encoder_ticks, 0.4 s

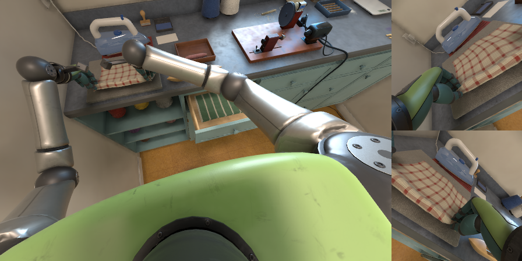R joints 61 4 -64 80 21 -86 60, 626 69 963, 5 0 -100, 100 2 5, 0, tips 15 36 126, 21 50 125, 4 49 126, -12 48 122, -28 49 110. L joints 34 28 -11 94 29 -82 9, 636 302 963, 5 0 -100, -100 7 -5, 0, tips 15 -39 125, 21 -59 125, 4 -50 127, -12 -47 122, -27 -49 109. Camera 106 -17 1427, 37 -11 -92, -29 -96 0
2741,2095,1316,2962,2289,1074,2731,0,15,36,126,21,50,125,4,49,126,-12,48,122,-28,49,110,2434,2366,1918,3122,2374,1113,2150,0,15,-39,125,21,-59,125,4,-50,127,-12,-47,122,-27,-49,109

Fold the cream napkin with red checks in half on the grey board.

2761,2114,1315,3028,2280,1037,2751,0,17,58,119,20,41,123,5,42,124,-12,48,122,-28,49,110,2445,2374,1929,3170,2378,1087,2164,0,16,-52,121,21,-55,124,4,-44,124,-12,-48,122,-28,-50,109
